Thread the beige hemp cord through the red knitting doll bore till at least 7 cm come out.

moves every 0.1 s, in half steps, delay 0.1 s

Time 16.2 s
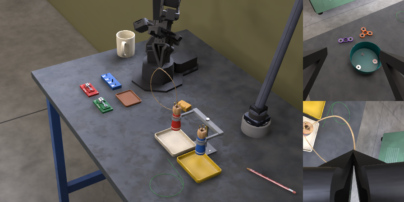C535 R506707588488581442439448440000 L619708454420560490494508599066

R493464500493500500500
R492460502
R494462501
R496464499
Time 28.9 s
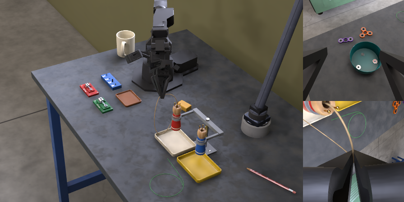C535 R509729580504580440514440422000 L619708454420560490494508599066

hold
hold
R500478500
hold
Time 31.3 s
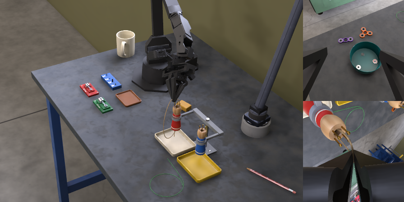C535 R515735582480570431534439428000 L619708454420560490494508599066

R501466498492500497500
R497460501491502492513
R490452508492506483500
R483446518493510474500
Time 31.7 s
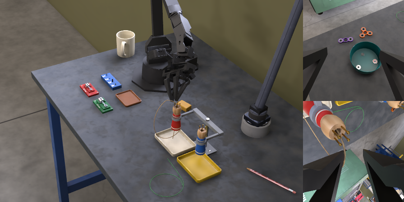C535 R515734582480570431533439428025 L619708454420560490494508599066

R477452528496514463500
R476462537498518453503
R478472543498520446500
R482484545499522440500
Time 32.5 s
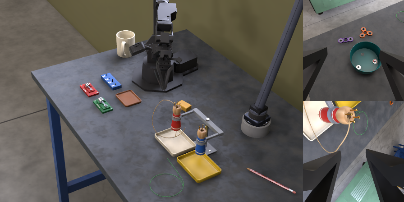C535 R509731594504576436490436424032 L619708454420560490494508599066

R489498541500524435500
R493506536500524435500
R498522525500524435500
R502536511501524433500
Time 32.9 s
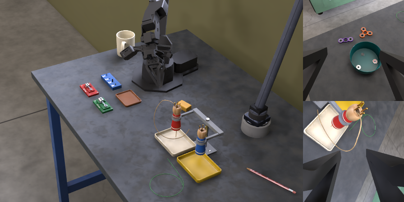C535 R508733601522574436459447426032 L619708454420560490494508599066

R506548499501524433500
R507558490503524435500
R511562483502524436500
R514564478502524439500
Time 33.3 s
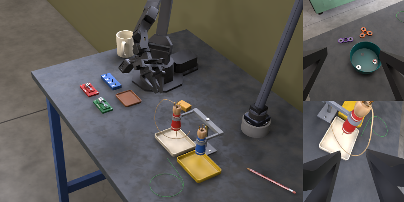C535 R508740602538564434436467431032 L619708454420560490494508599066

R519564474502522446500
R524562471502518453500
R525554469502514465500
R525546469501510474500
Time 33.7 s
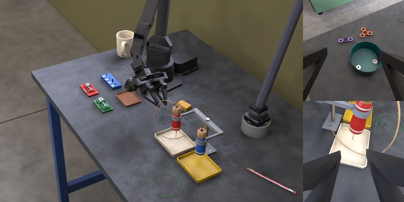C535 R511751599548553430422489438032 L619708454420560490494508599066

R519532472498506482500
R512520474496504488500
R506508480
hold
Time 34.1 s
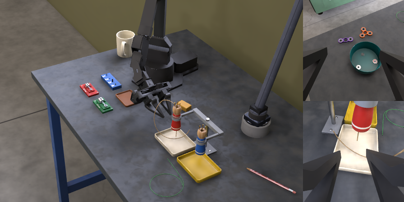C535 R514758595551548428419498442032 L619708454420560490494508599066

R502494489497500498500
hold
R501490491496500499492
R500494486496504502500
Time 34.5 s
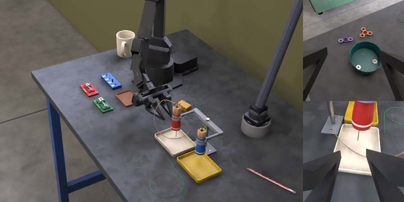C535 R514760594551547428418500442032 L619708454420560490494508599066

R502500479499506504500
R508510469503512507500
R515518459507518507500
R519522453509522508500
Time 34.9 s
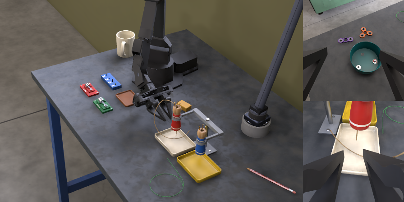C535 R515761593548549427416500445024 L619708454420560490494508599066

R522522450509524508500
R522518450507520507500
R522512450504516505500
R520504451
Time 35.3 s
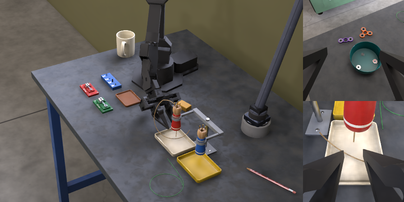C535 R518766587537556426411500455024 L619708454420560490494508599066

R519498453
R513494458
R509490465
hold
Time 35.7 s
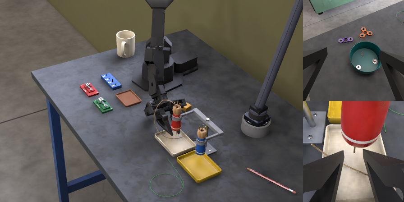C535 R521768582534558426409500459024 L619708454420560490494508599066

R503488481
hold
R503486488494498501476
R503486488
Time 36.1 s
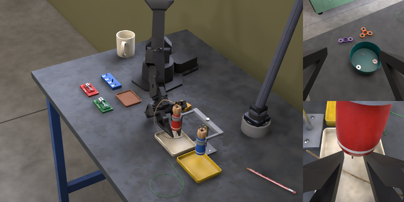C535 R521769580533558425409500459024 L619708454420560490494508599066

hold
hold
hold
hold
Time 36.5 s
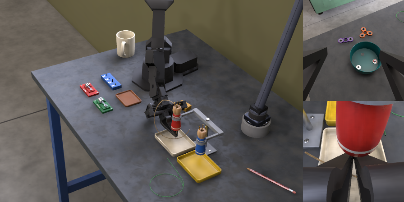C535 R521769580533558425409500459000 L619708454421560490494508599066

hold
hold
R499484497497500501500
R496482507500500500500
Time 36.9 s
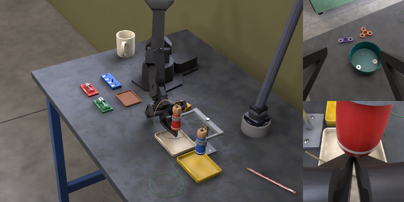C535 R521769580533558425409500459000 L619708454421560490494508599066

R489480519502500501500
R483478532503500502500
R477478545507500504500
R473478554508500506500
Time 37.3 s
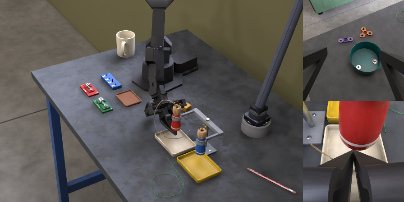C535 R520768583533560427409501459000 L619708454421560490494508599066

R472478560509500508500
R468480563509500508500
R471482558509498508500
R475484553507498507500
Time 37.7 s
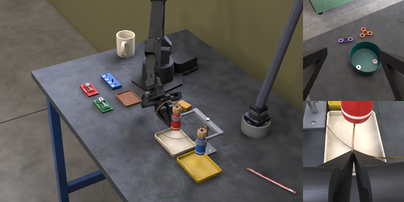C535 R517767592532565431409502459000 L619708454421560490494508599066

R481486543506496506500
R487488530504498505500
R492488516
hold
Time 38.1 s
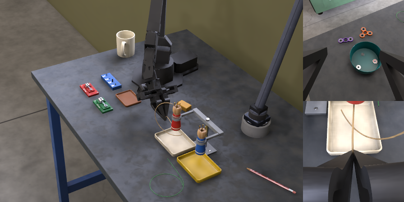C535 R514766599531570435409502458000 L619708454421560490494508599066

R496490502
hold
hold
hold
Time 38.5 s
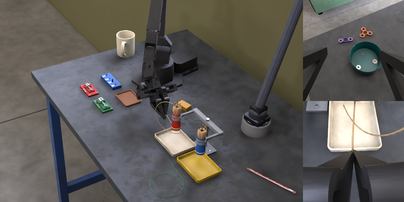C535 R513766600531571436409501458000 L619708454421560490494508599066

R488496499499502502530
R484500502498502503500
R485492504494502501500
R492478509489500498500
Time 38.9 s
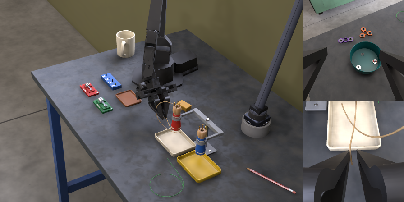C535 R513766600530571436409501458013 L619708454421560490494508599066

R491458518483500493500
R483440525474502492500
R476426532466502489500
R472418534461504486500
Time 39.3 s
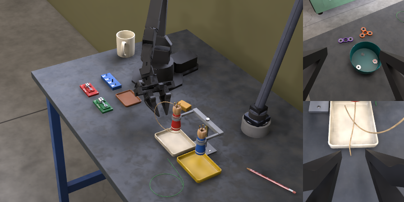C535 R511762603532566432409500458030 L619708454421560490494508599066

R476418532459502485500
R482426527463502487500
R489442519471502490500
R494458513478502493500
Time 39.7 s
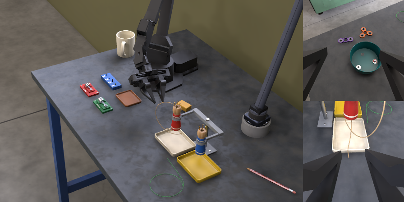C535 R507751608535549420409498459030 L619708454421560490494508599066

R497472508486500496500
R498484503
hold
hold
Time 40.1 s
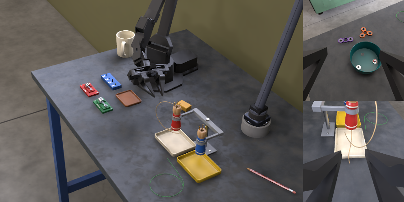C535 R507747610536541417409498459030 L619708454421560490494508599066

hold
R498494499
hold
hold
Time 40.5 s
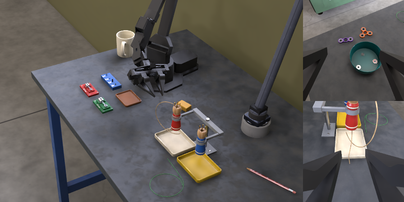C535 R507747610537541417409498459030 L619708454421560490494508599066

hold
hold
hold
hold
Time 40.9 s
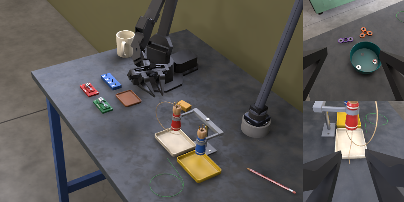C535 R507747610537541417409498459030 L619708454421560490494508599066

hold
hold
hold
hold
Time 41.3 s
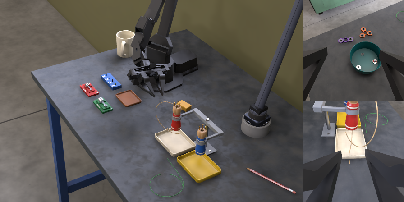C535 R507747610537541417409498459030 L619708454421560490494508599066

hold
hold
hold
hold
